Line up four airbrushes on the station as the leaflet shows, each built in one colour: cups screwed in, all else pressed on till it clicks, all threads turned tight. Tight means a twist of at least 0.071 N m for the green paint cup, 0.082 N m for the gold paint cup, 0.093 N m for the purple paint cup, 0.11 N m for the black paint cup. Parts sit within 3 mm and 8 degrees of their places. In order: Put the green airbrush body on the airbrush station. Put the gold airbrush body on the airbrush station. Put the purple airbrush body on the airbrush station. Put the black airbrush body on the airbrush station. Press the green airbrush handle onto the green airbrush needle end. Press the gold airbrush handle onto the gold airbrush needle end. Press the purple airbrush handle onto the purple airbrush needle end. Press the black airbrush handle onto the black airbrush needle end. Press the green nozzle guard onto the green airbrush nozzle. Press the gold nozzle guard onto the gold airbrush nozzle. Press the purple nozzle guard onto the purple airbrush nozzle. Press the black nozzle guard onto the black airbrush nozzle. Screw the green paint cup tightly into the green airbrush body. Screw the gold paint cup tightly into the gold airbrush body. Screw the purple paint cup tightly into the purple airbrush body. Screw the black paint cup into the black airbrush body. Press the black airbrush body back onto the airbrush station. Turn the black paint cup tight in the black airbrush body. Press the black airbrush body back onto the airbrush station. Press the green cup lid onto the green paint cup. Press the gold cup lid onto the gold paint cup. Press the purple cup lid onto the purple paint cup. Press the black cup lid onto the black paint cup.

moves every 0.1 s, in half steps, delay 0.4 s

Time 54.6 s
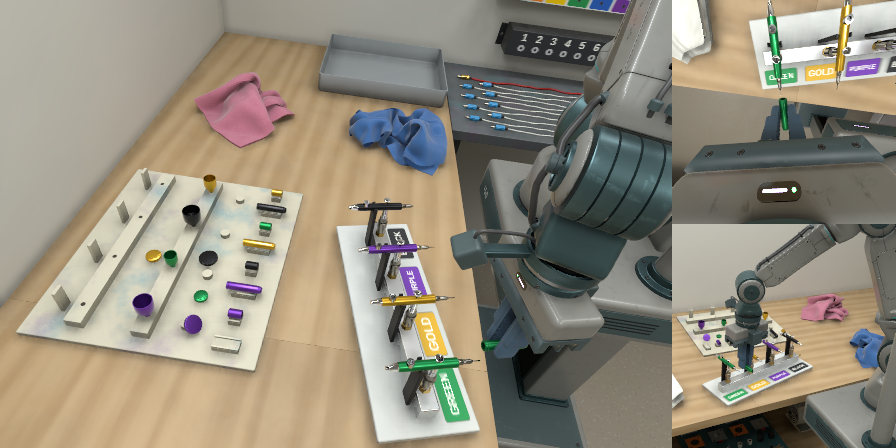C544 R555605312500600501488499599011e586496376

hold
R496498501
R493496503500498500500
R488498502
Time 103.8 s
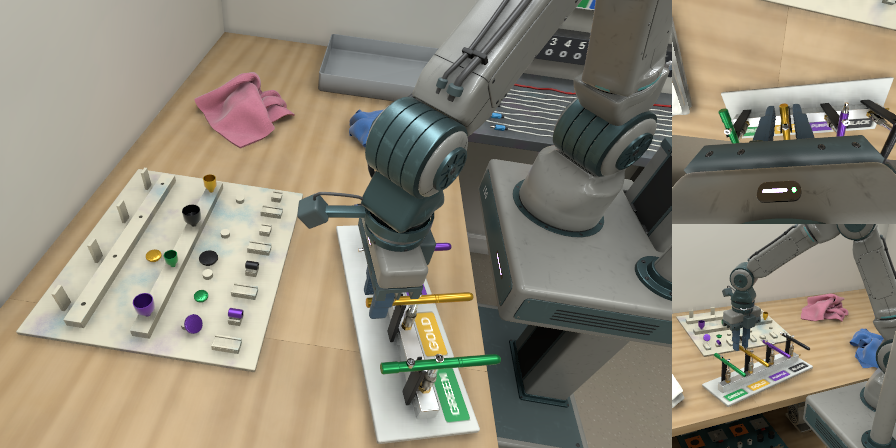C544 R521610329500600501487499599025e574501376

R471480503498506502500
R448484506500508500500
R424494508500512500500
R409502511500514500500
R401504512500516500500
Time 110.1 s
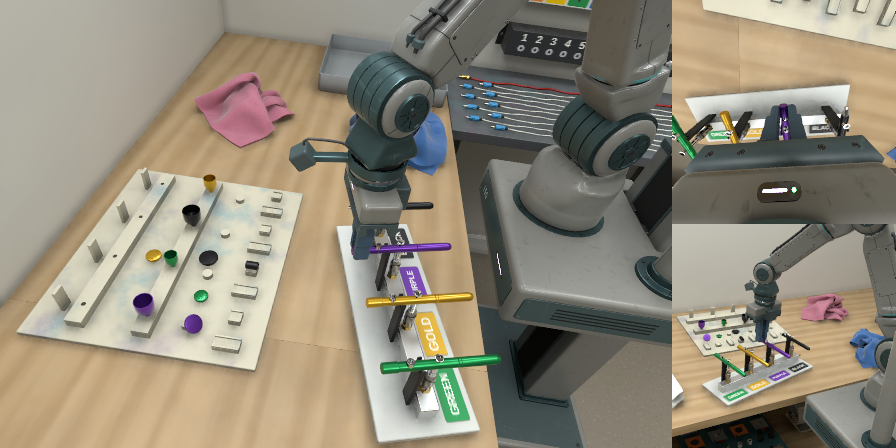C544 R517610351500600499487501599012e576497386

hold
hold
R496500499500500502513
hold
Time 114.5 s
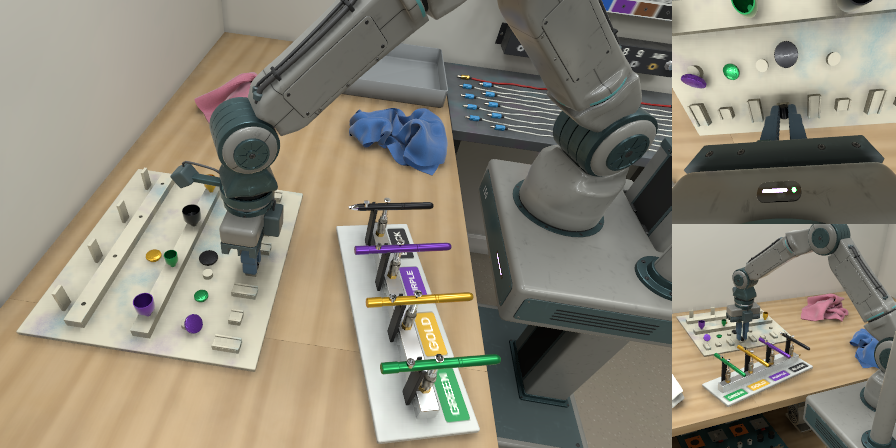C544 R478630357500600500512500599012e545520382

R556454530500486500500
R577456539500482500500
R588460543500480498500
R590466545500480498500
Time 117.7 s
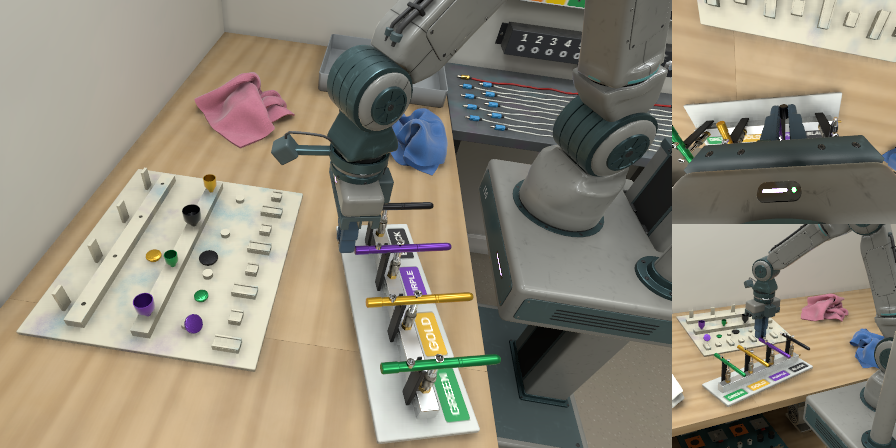C544 R512610354500600499487501599012e573498387

R498500522
R496498522
R496498524
R496500524
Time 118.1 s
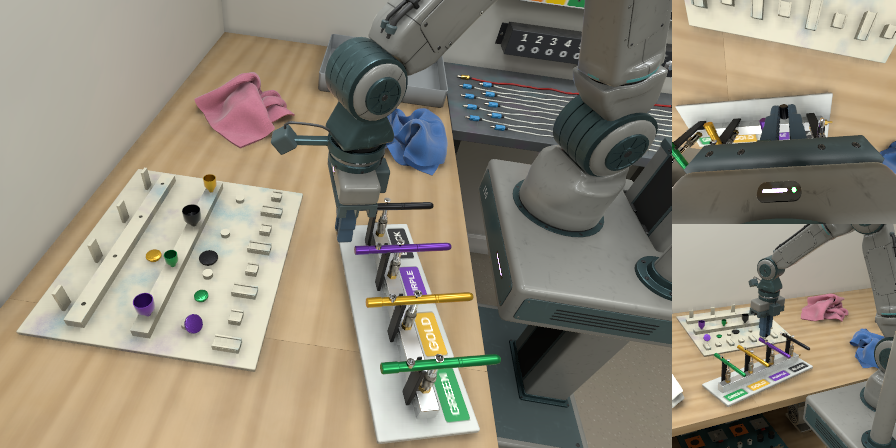C544 R511610358501600499487501599012e574498389

R498500524
R498500524
R498500524
R496500522
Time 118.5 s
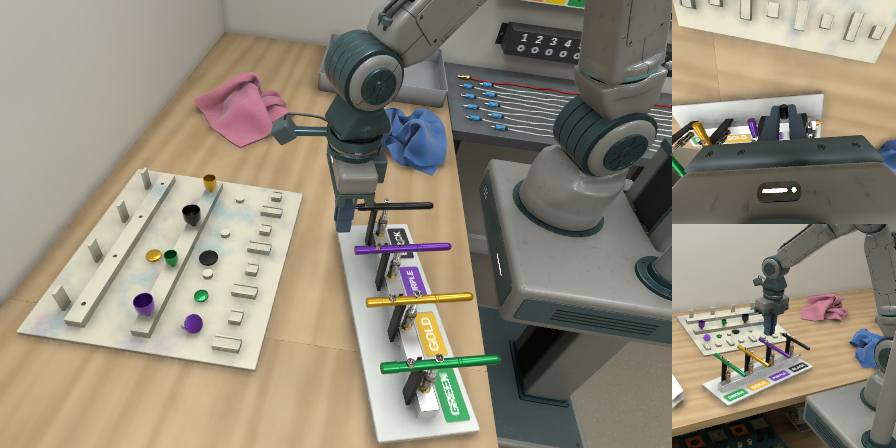C544 R511610363501600499487501599012e574497391

R496500522
R497500520
R499500516
R505500509
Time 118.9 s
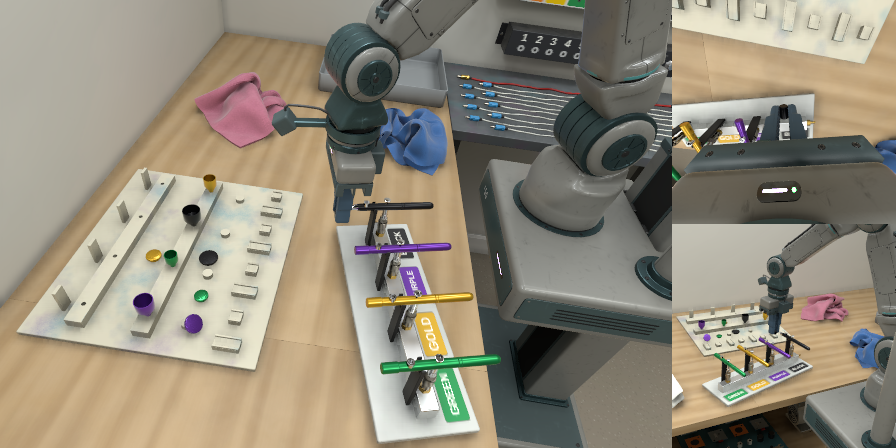C544 R511610368501600499487501599012e575497392

R510500504
R514500502
R516500503
R516500503
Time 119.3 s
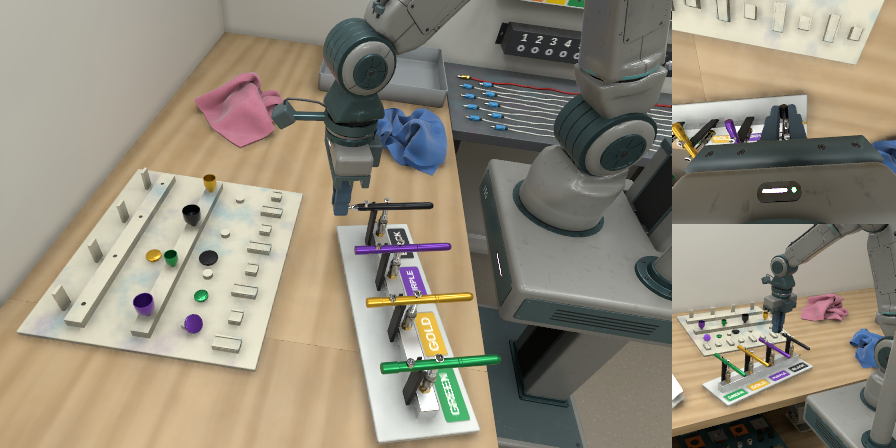C544 R510610372501600499487501599012e575497394

R514498502
R514498502
R514498502
hold
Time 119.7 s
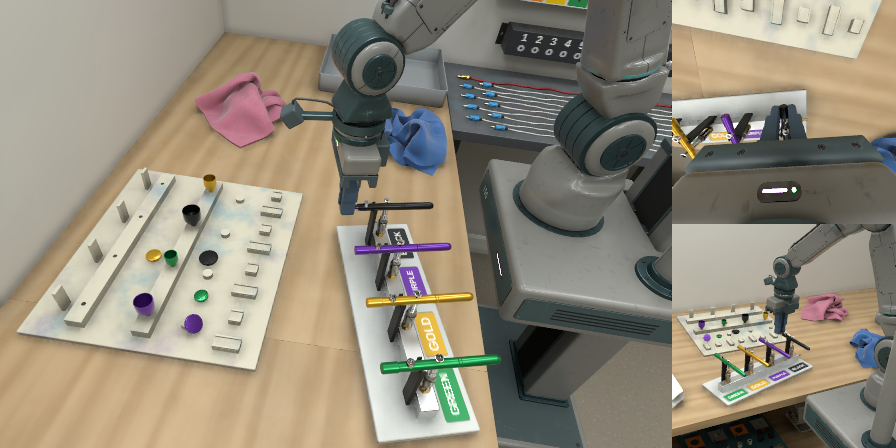C544 R513610373500600499487501599012e577496394

R504498501
R500498500
R498498500
hold
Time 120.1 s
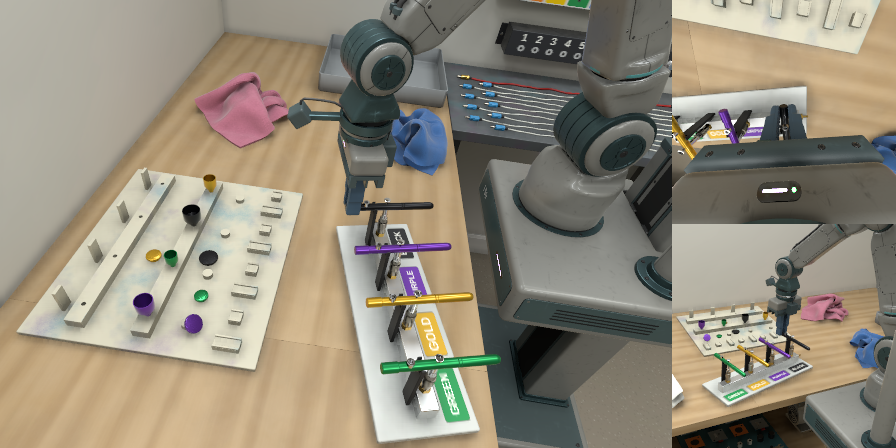C544 R515611373500600499487501599012e579495394

R496498499
hold
hold
R500500500500500500500
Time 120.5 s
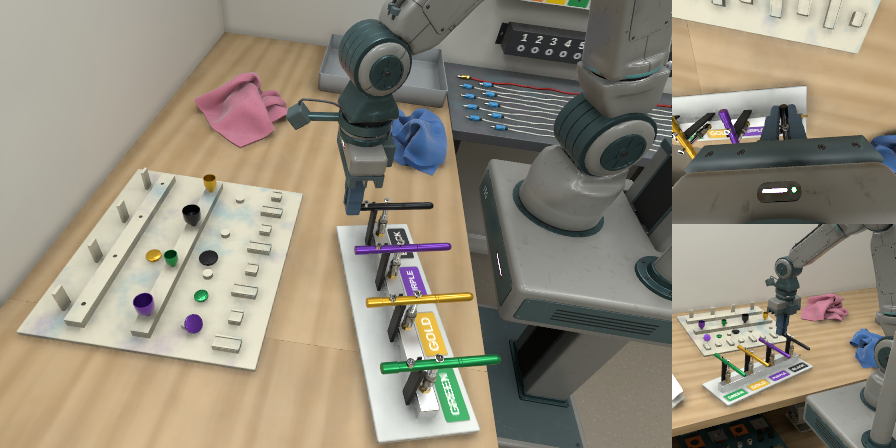C544 R515611373501600499487501599012e578495394

hold
hold
hold
R500500500500500500513
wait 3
R498496500
R494488499
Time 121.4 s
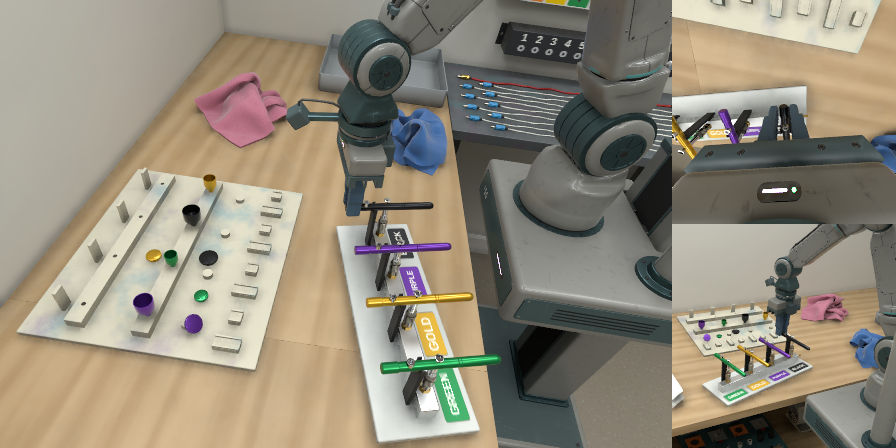C544 R515611373501600500487501599025e578496394

R485482495500502502509
R467482491500504502500
R444490485500506500500
R419504476500510500500
R402516470500512500500
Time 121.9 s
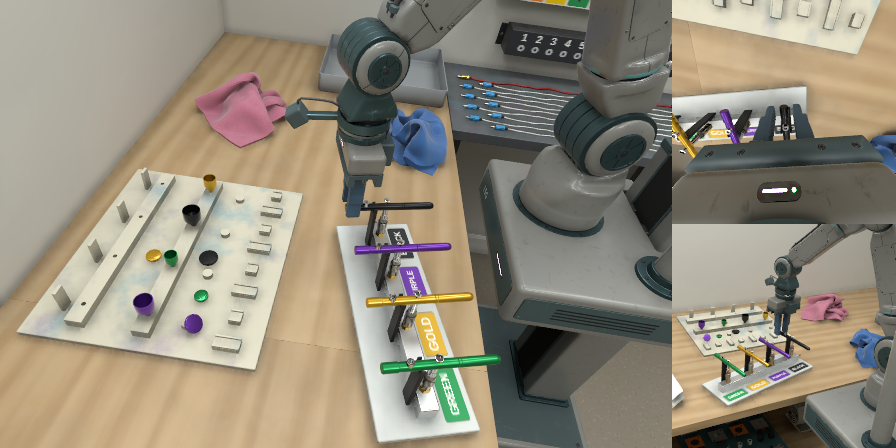C544 R514610373501600500487501599025e578495394

R396522469500512500500
R393522470502512500500
R393522470502512502500
R394522468500510502500
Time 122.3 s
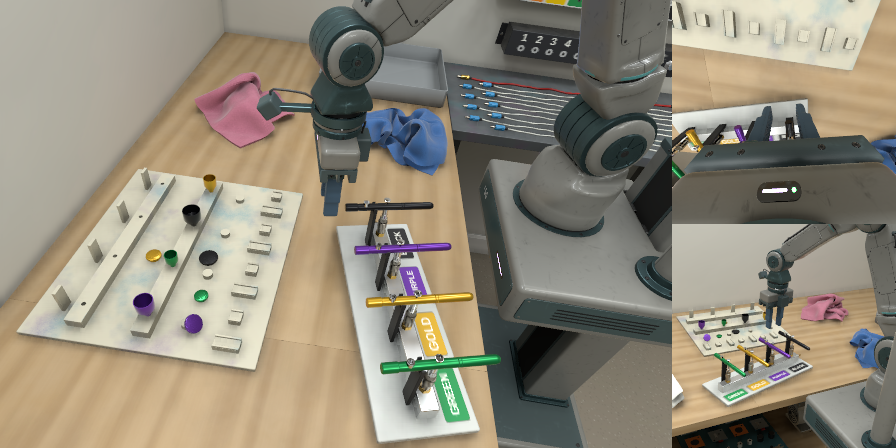C544 R503607370500600499491501600034e572499393

R394522468500510502500
R394522468500512502500
R398520469500512502500
R411518473500510502500
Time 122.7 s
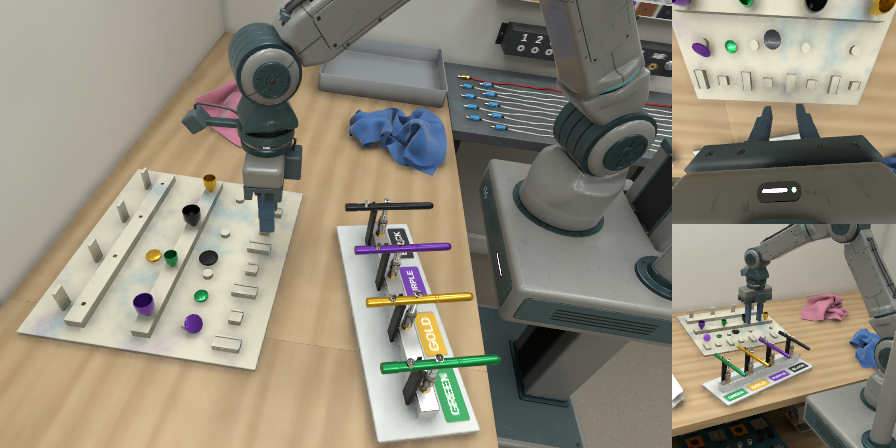C544 R481612364501600500500500600034e554511388

R432514481500508502500
R456510487
R479504494
R494500499
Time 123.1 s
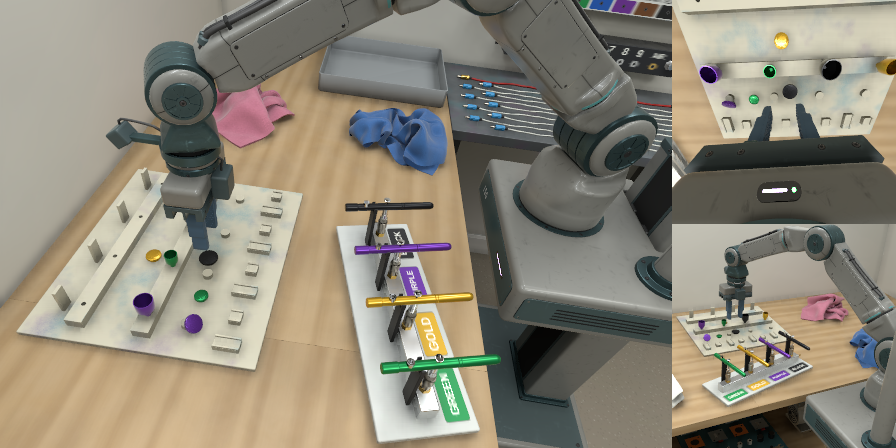C544 R459616358501600500508500600034e538528382

hold
hold
hold
R500506500
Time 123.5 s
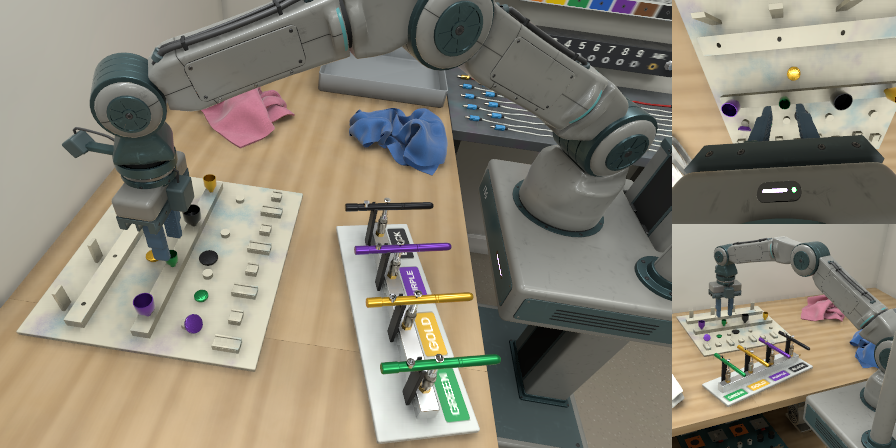C544 R449619355500600500512500599034e531541379

R500514502
R500526502
R499530504
R500530502
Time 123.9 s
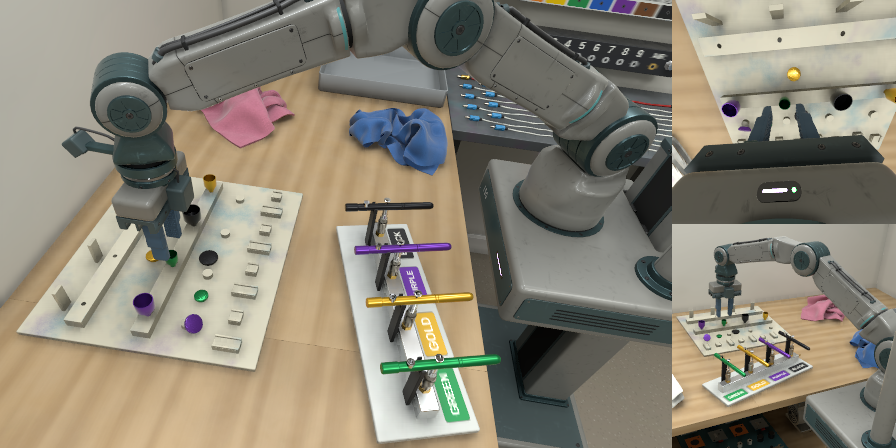C544 R449618355500600500512500599034e531540379

R498524502
R500516500
R500510500
hold
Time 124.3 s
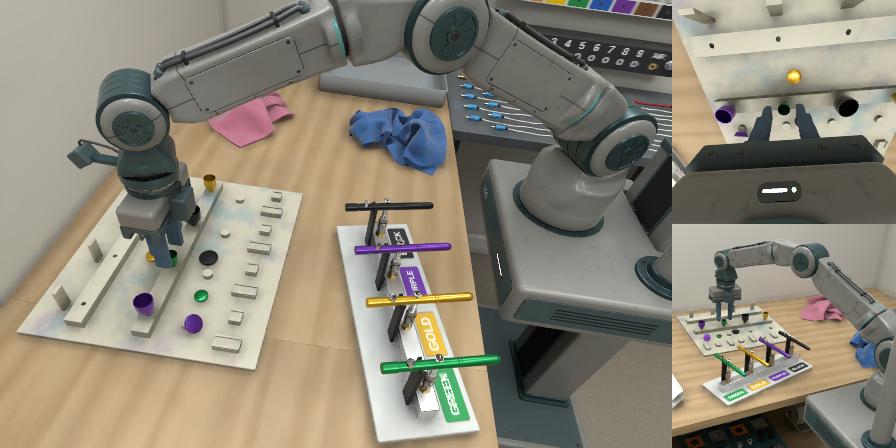C544 R449624355500600500512500599034e531542379

hold
R500500500500500500466
hold
hold
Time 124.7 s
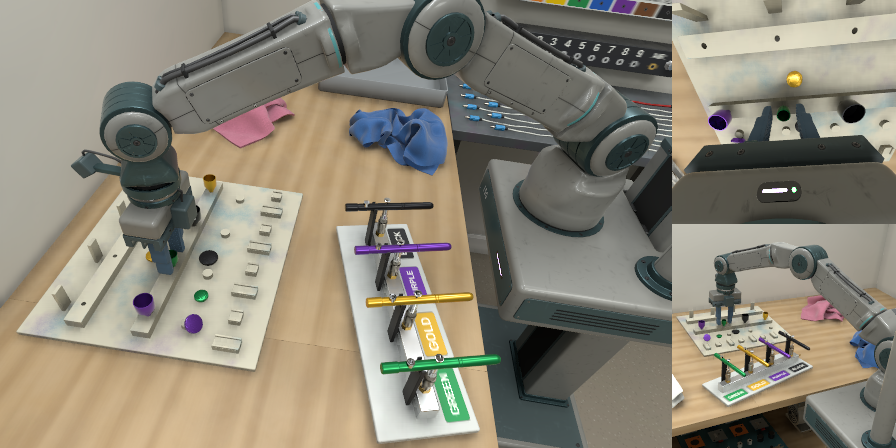C544 R449627355500600500512500599034e530543379

hold
hold
hold
R500492500
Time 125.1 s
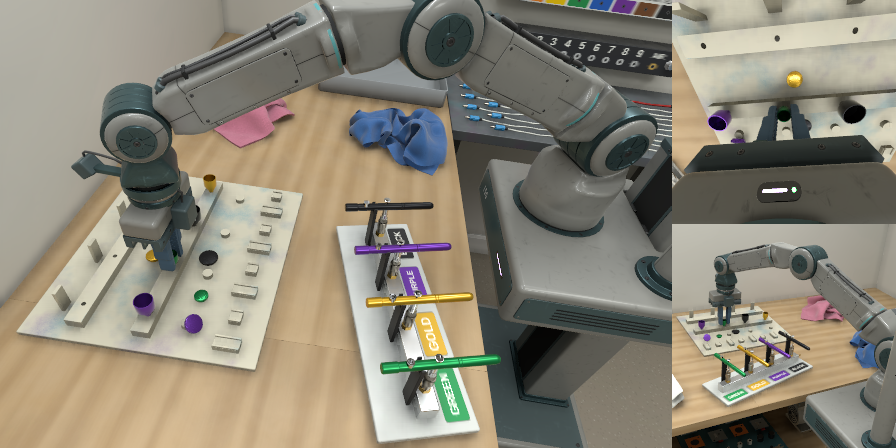C544 R449627355500600500512500599018e530543379

R500484500
R505472497500492500500
R513466494500482500500
R531464485500458500500
R544466477500436498500
R558474467500416498500
R565482462500404498500
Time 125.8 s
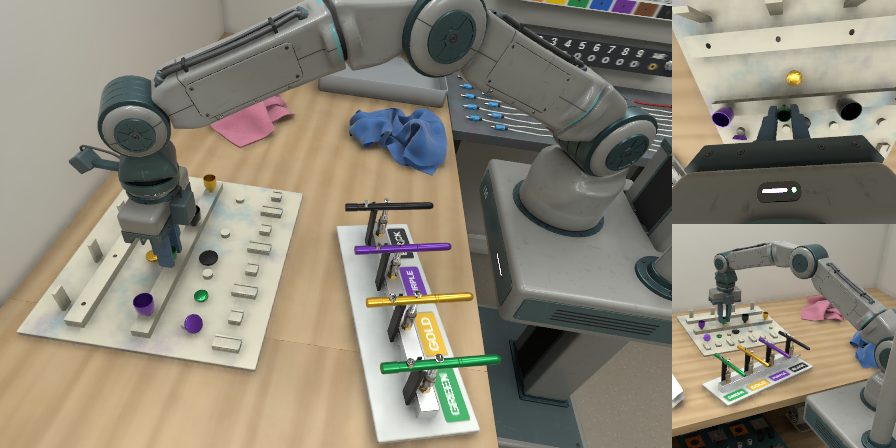C544 R449624355500600500510500600018e530542379

R571484461500398500500
R571482461500398500500
R571482461500398500500
R569484461500398498500
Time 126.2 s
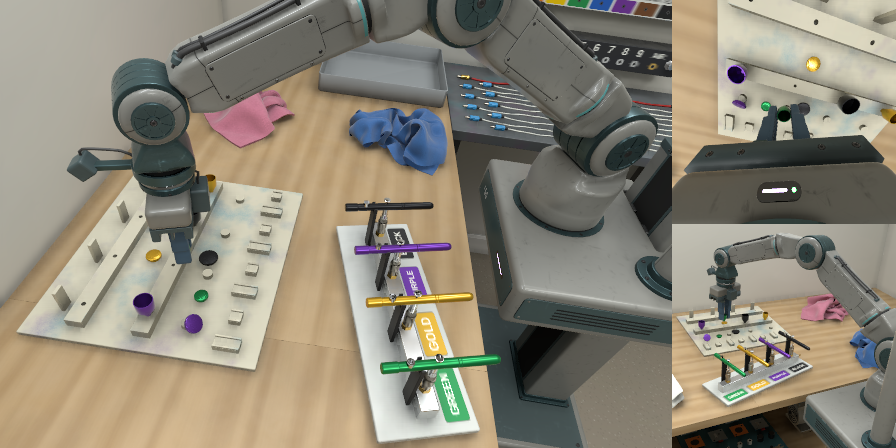C544 R457617350500600500468500595018e535533380

R569484461500396498500
R569484461500396500500
R571484461500398500500
R571484461500398498500
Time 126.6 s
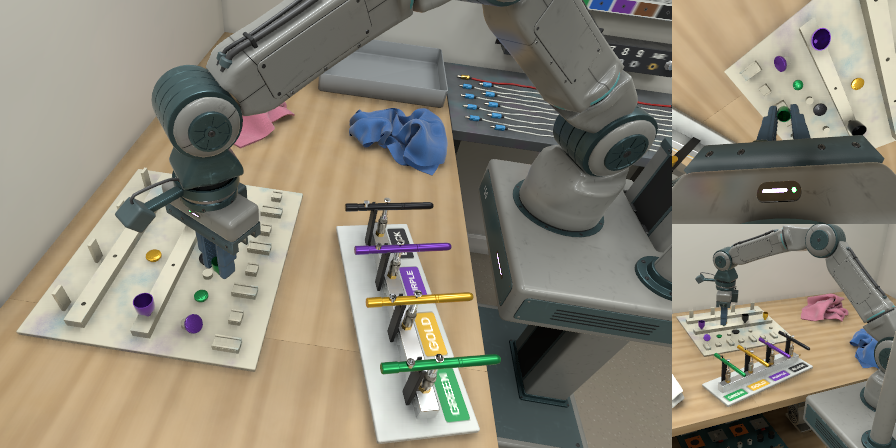C544 R472614342500600500413500549018e542523383

R569484461500398498500
R569484463498398498500
R571484461498398500500
R571484461498396500500
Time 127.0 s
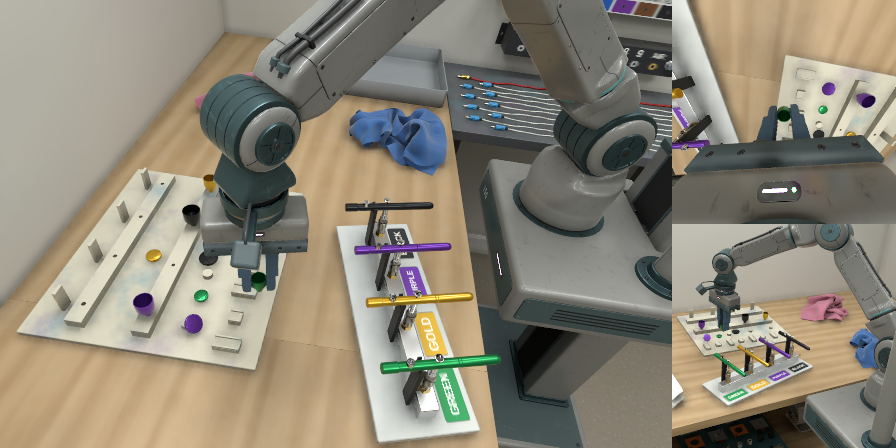C544 R486611333500600501403500477018e547517385

R569484461500396498500e502496511
R569484461500398498500e499500508
R569484461498398498500e499500506
R569484461498398500500e500500502
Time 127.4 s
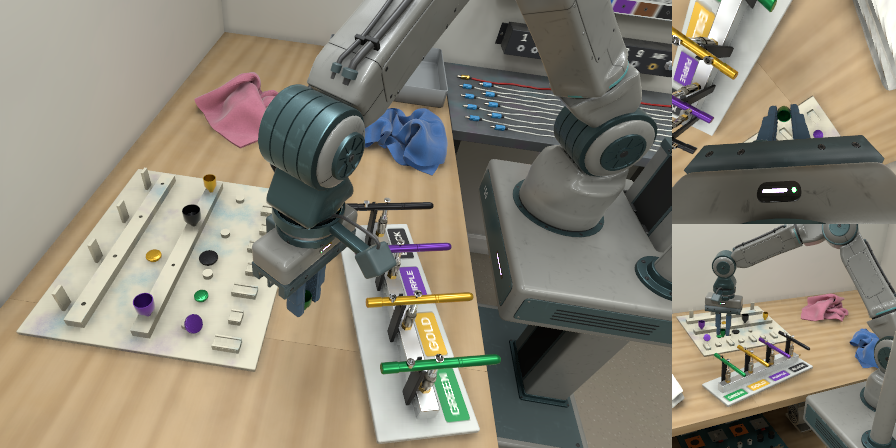C544 R500608325501600501443501418018e551514387

R567484462498402500500e496504499
R562486466500408498500
R549490474500428498500
R534492481500450500500
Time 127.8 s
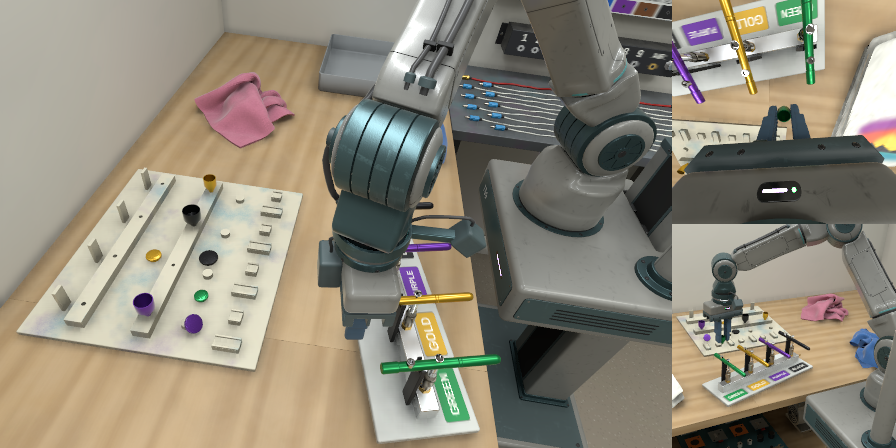C544 R513605317501600501505501400018e551513388

R518496491498474500500
hold
hold
R500500500
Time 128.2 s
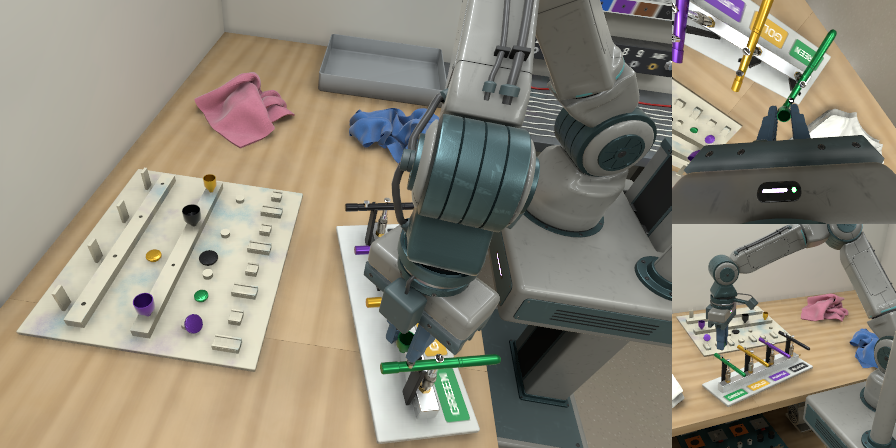C544 R527601309501600502571500429018e550514388

hold
R499502504
R497506506
R497510504502502502500
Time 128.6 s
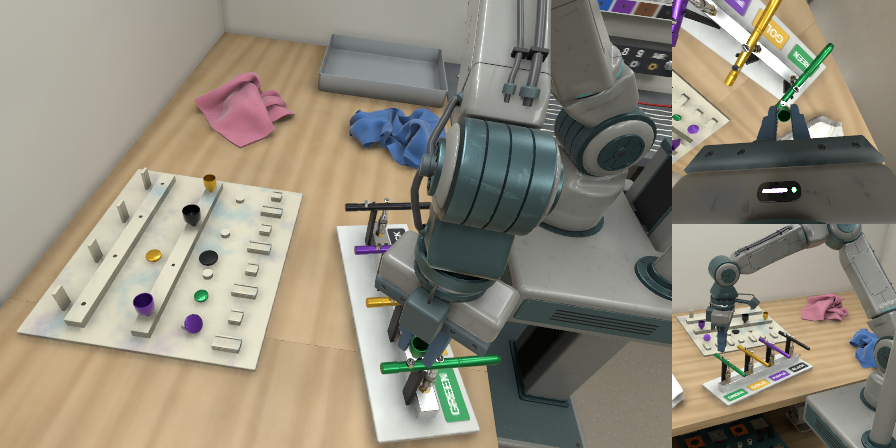C544 R529601308501600501578500438018e550514388

R498514502
R500514500500500500500
R500514500
R500510500
R500508502500506500500
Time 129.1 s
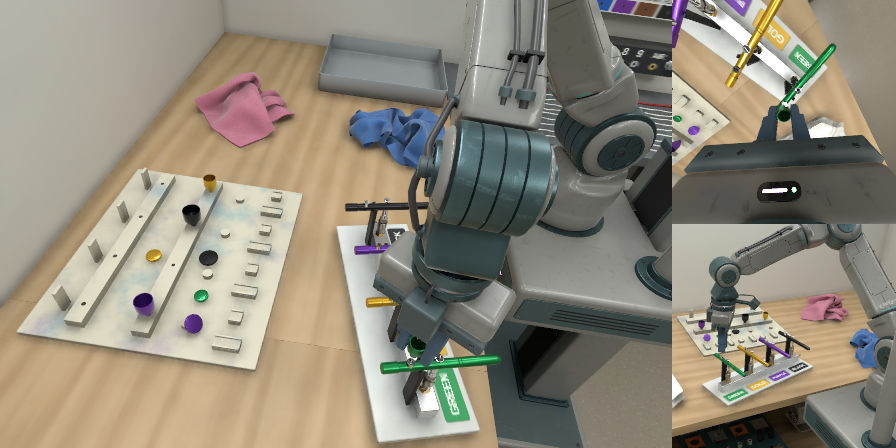C544 R529602309500600501578500437018e550514388

R500506502500540500500
R500504502502574500500
R500502500502594500500
R500502500502598500500
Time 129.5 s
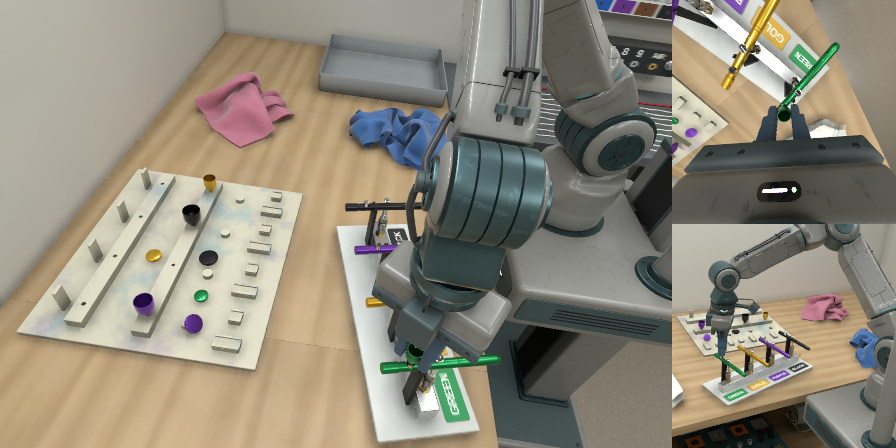C544 R529605308500600501578500438018e549515387

R500502500502600502500
R500500500502598502500
R500500500502598500500
R500500500500598500500
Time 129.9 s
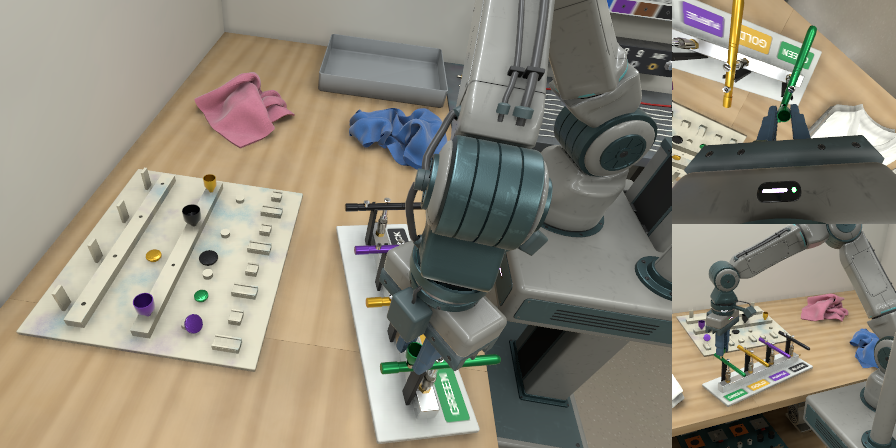C544 R529605308501600501553500415018e553512385

R500500500502598500500
R500500502502598500500
R500500502502596500500
R500500500500596500500
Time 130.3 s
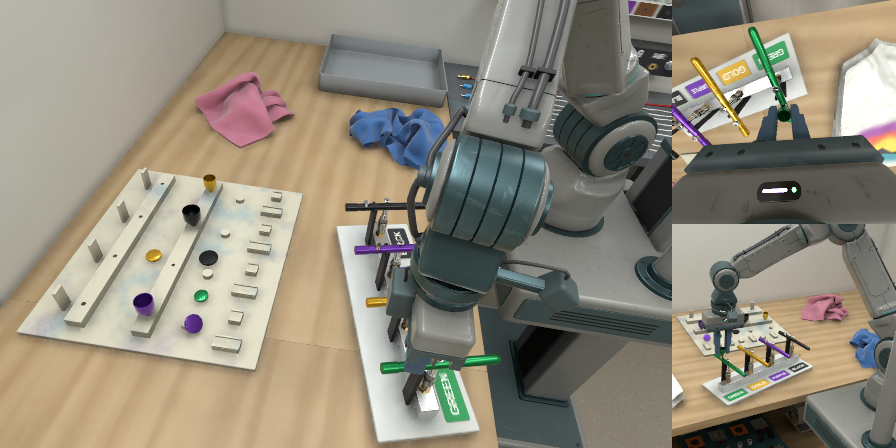C544 R529605308501600501476501403018e559508381

R500500500500598500500
R500500500502598500500
R500500500502596500500
R500500500500596500500
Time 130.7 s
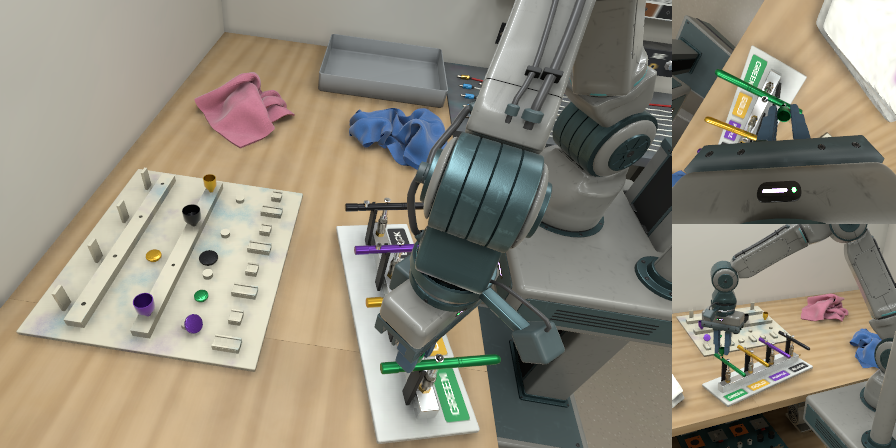C544 R529605308501600501419501441018e564506377

R500500500500598500500
R500500500500598500500
R500500500502598502500
R500500500502598502500
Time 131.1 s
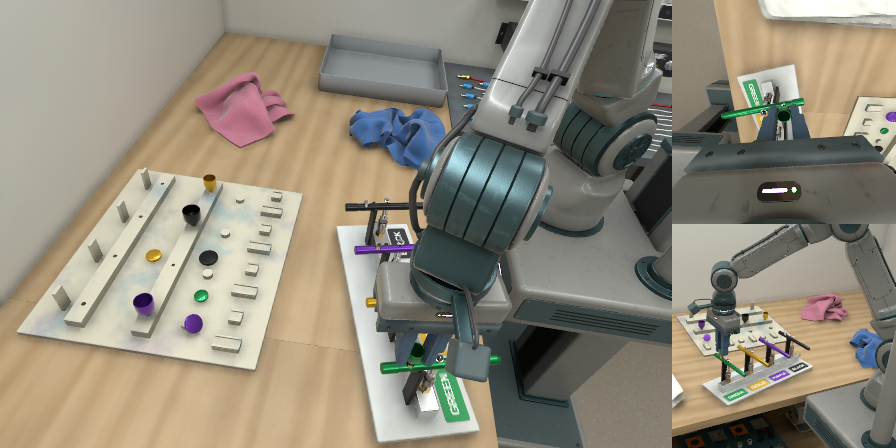C544 R529605308501600501400501507018e569504374

R500500500500596500500
R500500500500596500500
R500500500500598500500
R500500500500598502500
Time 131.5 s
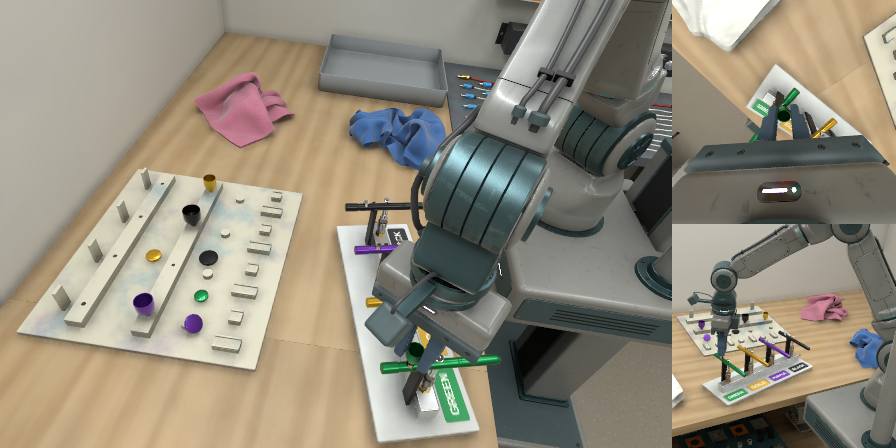C544 R529605308500600501428500570018e573503371

R500500500500596502500
R500500500500596500500
R500498500500598500500
R500498500500598500500
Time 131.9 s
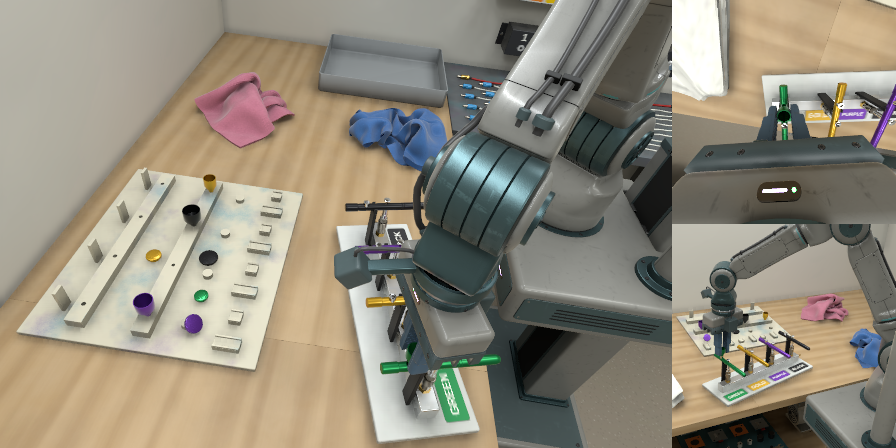C544 R529605308500600501490499600018e576502368

R500498500500598500500
R500498500500596500500
R500498500500596502500
R498498500502598502500
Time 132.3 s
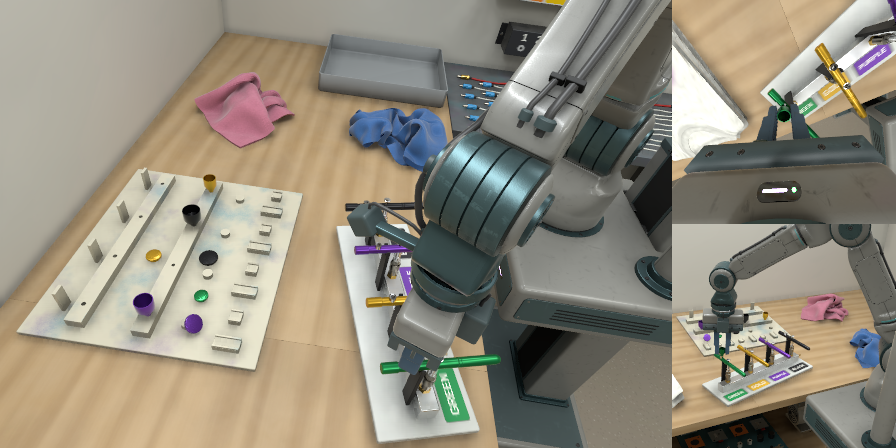C544 R529605308500600501556499583018e580502365

R498498500500598500500
R498498500500598500500
R500498500500596502500
R500500500500596502500
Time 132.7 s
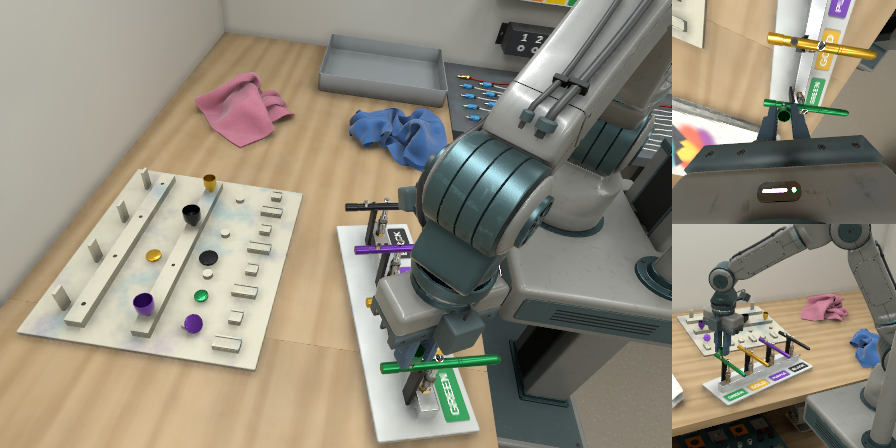C544 R529605308500600501596499527018e583502362

R500500500500586502510
R498498500500552500509
hold
R500500502
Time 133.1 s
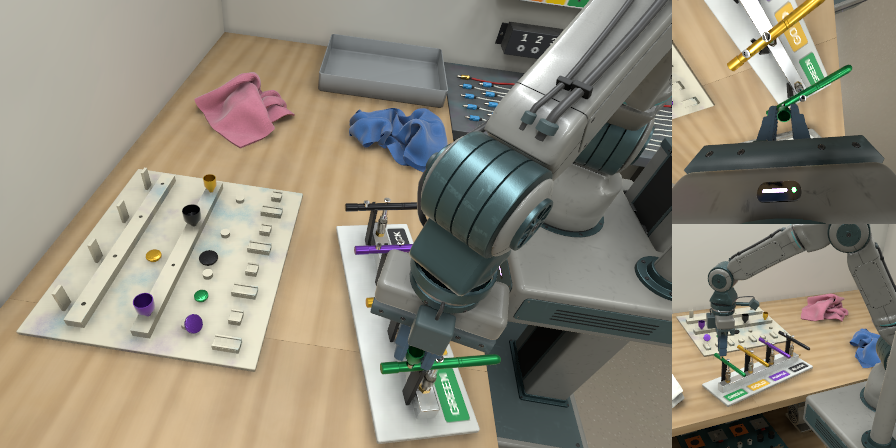C544 R529605308501600502591500459018e586503359

hold
hold
hold
R500500500500488500500
